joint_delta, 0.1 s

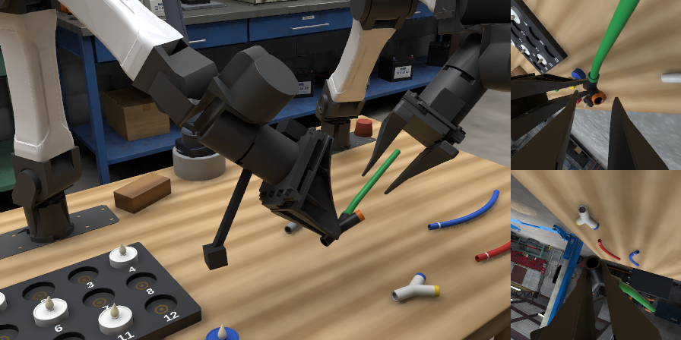R joints 28 2 125 3 63 -55, 416 -57 91, 38 72 -58, -88 10 -46, 13. L joints 24 35 62 70 47 -23, 411 32 136, -12 -68 -72, 75 41 -52, 33. Camera 795 -439 421, -74 53 -42, 58 81 0

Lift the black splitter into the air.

R500500500499500500490 L503496542447496518500
